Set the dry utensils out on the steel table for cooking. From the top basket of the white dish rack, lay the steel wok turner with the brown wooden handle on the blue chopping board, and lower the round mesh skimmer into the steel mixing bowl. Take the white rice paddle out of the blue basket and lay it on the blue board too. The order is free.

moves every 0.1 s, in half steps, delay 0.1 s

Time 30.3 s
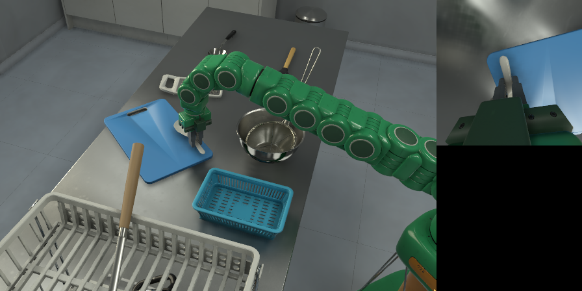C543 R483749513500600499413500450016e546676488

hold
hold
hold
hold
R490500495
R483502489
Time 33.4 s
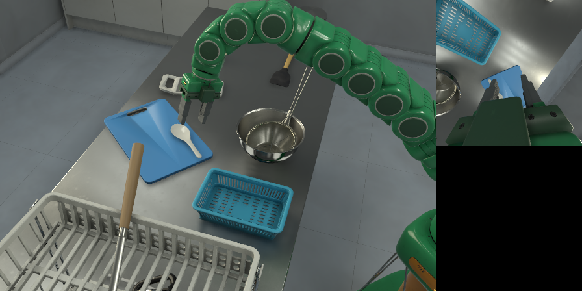C543 R484683465473595486413470460050e570623460

R507438414493502509500
R508442411493502509500
R508442411493502509500
R508438409493502509500
R508442409495504508500
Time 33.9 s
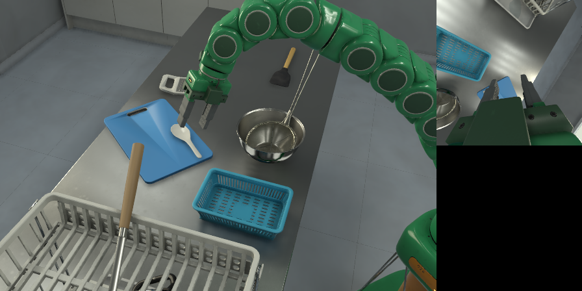C543 R486666441465592482415460464050e578613447

R508442409495504508500
R507442407494502511500
R508442409494502511500
R507442407493502509500
R499444410493504509500
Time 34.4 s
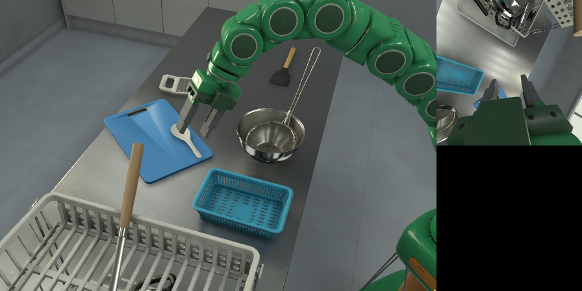C543 R488650416456587479418451469050e584606433

R490446407492504512500
R477452408492504512500
R468458412490506513500
R459462422490506513500
R454470432490506513500
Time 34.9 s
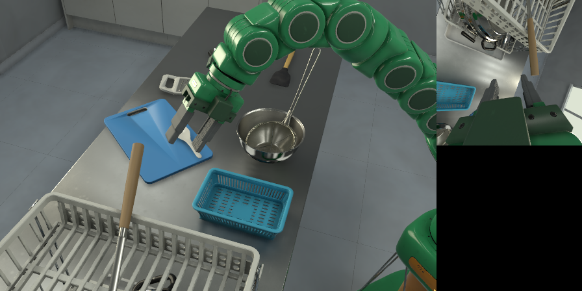C543 R483637391446580475423441477050e579610421

R456478446492504512500
R463482459493502509500e452546471
R471492475496502506500e462540474
hold
R494500500
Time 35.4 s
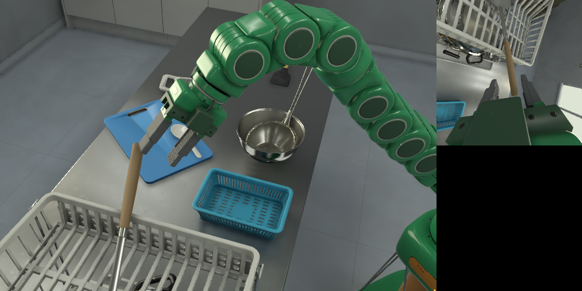C543 R474632380440575472427434482050e568620415

Re503498501
R500500500
R494508496500500500497
R483520485499500503500
R474534478500498504495
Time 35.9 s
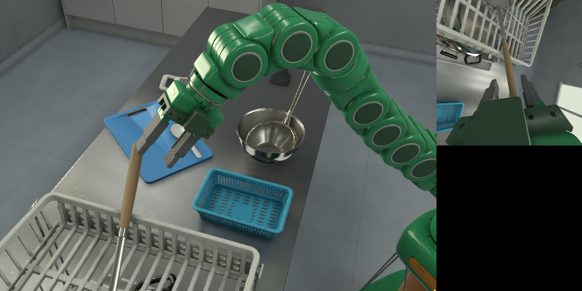C543 R472634379439574472427434482047e567621414

R471540475500498504500
R470538473
R473536480501498502500
R476528488
R479520491
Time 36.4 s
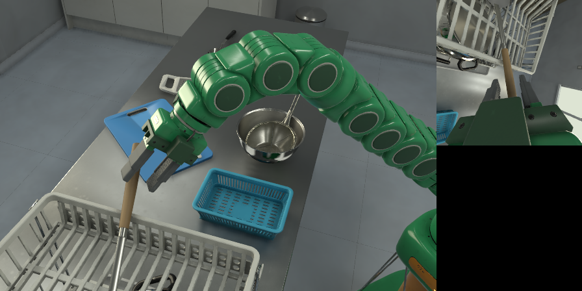C543 R465643373438573471429432481044e564626411

R484516491
hold
hold
R500500500498500501460
R500502500498500501460
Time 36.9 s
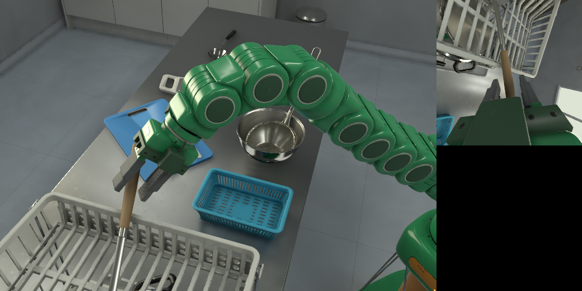C543 R463646371438573471429432481042e562629411

R500500500500500500465
R500498500
R500496500
R500486500494502502500
R500474500487502501500e503490503
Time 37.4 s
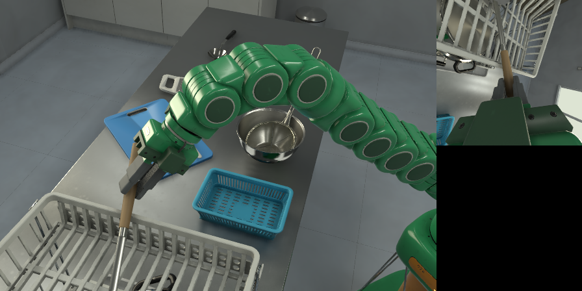C543 R463646371438572470429432482019e562628411

R501470502486500501500
R499474503484500502500
R500470506479500502500
R501470508477500500500
R502476512479500502500
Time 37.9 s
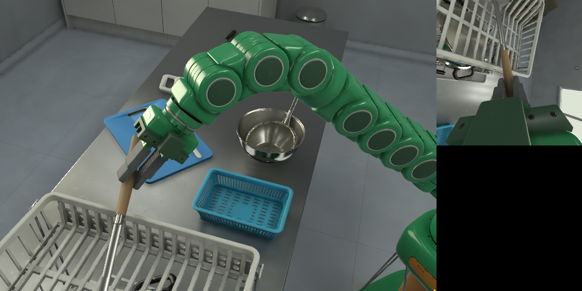C543 R462638372437566459430429493019e564624416

R504480509486500501500
R503490503492500501500
R500500500
hold
hold
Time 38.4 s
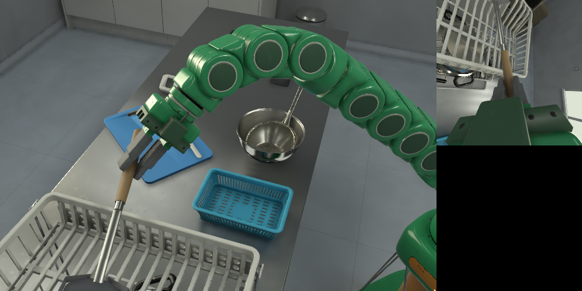C543 R463636374437562454430428500019e566621419

hold
R499498526497508499500
R498498555496518500500
R499498580496528500500
R498504593495534498500
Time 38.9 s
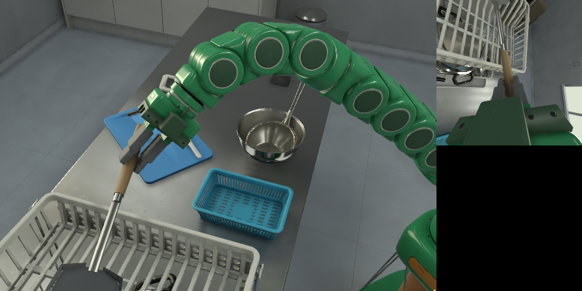C543 R462635381433561458430429508019e572616422

R497508602495536498500
R499508603495536498500
R497518604495538498500
R497520602493538498500
R497524602493538498500
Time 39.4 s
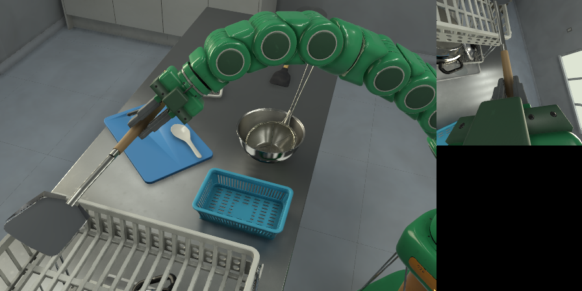C543 R461639409423561480436431534019e580611429

R497528602495536498500
R496534600495536498500
R496540600495538498500
R497544598495538498500
R496548596496536500500
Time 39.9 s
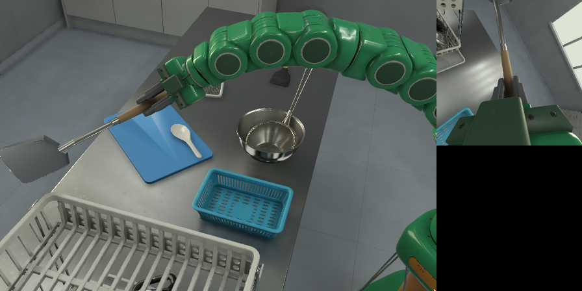C543 R460648436422562504451435558019e581612433

R497554598496536500500
R497562598495538498500
R498566593495538498500
R497568591493536498500
R498568584493536498500
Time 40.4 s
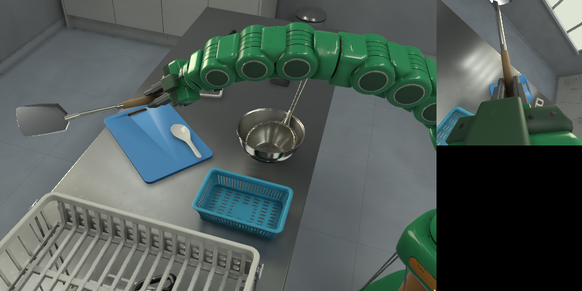C543 R460664462428564527473439574019e575620438

R501568579495536498500
R500570573496536500500
R501574570496536500500
R502576566495538498500
R503574559495536498500
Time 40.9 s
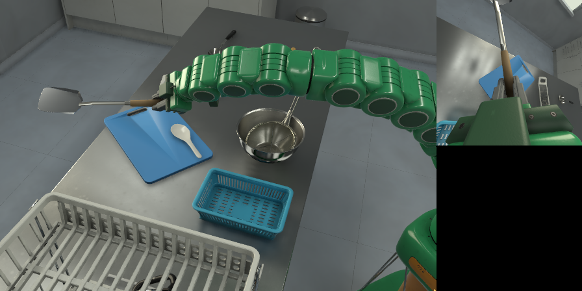C543 R460684483442567546500444583019e564634442

R504574554495536498500
R504578550495536498500
R507576545496536500500
R505578541493536498500
R506578536495536498500e453584529
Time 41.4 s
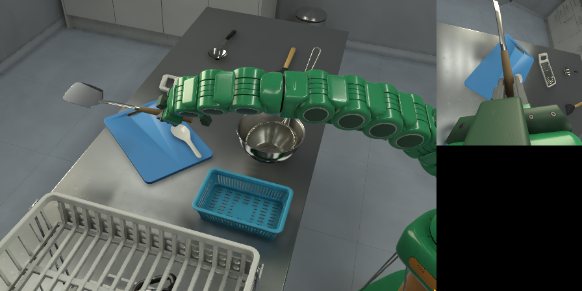C543 R461705496462572559527448581019e552651448

R509580533495536498500e452582521
R508578527495536498500e451572506
R508580525495536498500e446572499
R508582521495534498500e449580496
R507576517497530497500e455582494
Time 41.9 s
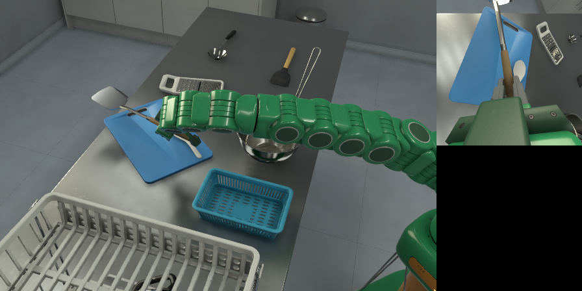C543 R463727504486576563552451570019e539673452

R506568510497520499500
R504554505500512500500
R501546502
R500542500500502500500
R500524500
